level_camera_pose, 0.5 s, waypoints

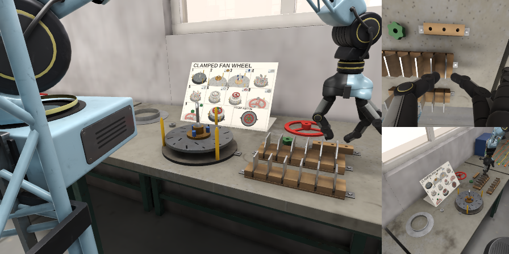R 408 294 660, 0 100 0, 87 0 -49, 24, tips 0 -25 176, 30 124 157, 0 23 178, -30 122 160. Base. Camera 400, -2 35 94, 100 6 0
R602574415500600500587500451024t500500500i500500500m500500500r500500500 B500500500

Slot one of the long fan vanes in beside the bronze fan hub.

R603574415501600501587500451024t500499500r500504496
